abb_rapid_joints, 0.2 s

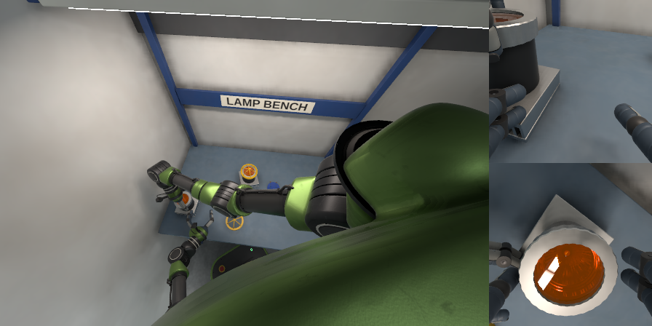R joints -35 34 50 20 -114 36, 507 110 118, 9 0 -100, 100 4 9, 97, tips 0 -57 145, 12 57 146, -12 57 146. L joints -6 -22 80 92 -56 -17, 413 55 54, 87 -38 -32, -41 -91 -4, 86, tips 0 52 146, 12 -51 146, -12 -51 147. Torso joints 781. Base. Camera 92 -32 953, 46 -26 -85, -49 -87 0
T_ROB_R: MoveAbsJ [-34.9,34.4,50.5,19.7,-114.0,35.9], vmax, fine, tool0;
T_ROB_R: g_MoveTo 97.0;
T_ROB_R: Set_thumb [0.0,-57.4,145.1];
T_ROB_R: Set_index [11.5,56.7,146.3];
T_ROB_R: Set_middle [-11.5,56.7,146.1];
T_ROB_L: MoveAbsJ [-6.0,-21.7,80.0,91.7,-55.9,-17.1], vmax, fine, tool0;
T_ROB_L: g_MoveTo 85.7;
T_ROB_L: Set_thumb [0.0,52.1,145.6];
T_ROB_L: Set_index [11.5,-50.6,146.3];
T_ROB_L: Set_middle [-11.5,-50.8,146.5];
Set_torso [781.5];
Set_base [0.0,0.0,0.0];

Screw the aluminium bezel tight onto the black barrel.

T_ROB_R: MoveAbsJ [-34.9,34.0,51.3,19.8,-114.5,36.0], vmax, fine, tool0;
T_ROB_R: g_MoveTo 85.7;
T_ROB_R: Set_thumb [0.0,-52.1,145.1];
T_ROB_R: Set_index [11.5,51.4,146.3];
T_ROB_R: Set_middle [-11.5,50.7,146.1];
T_ROB_L: MoveAbsJ [-6.0,-21.7,79.0,92.7,-56.5,-16.0], vmax, fine, tool0;
T_ROB_L: g_MoveTo 71.0;
T_ROB_L: Set_thumb [0.0,51.8,145.1];
T_ROB_L: Set_index [11.5,-51.0,146.3];
T_ROB_L: Set_middle [-11.5,-36.7,146.5];
Set_base [-0.1,0.1,0.0];
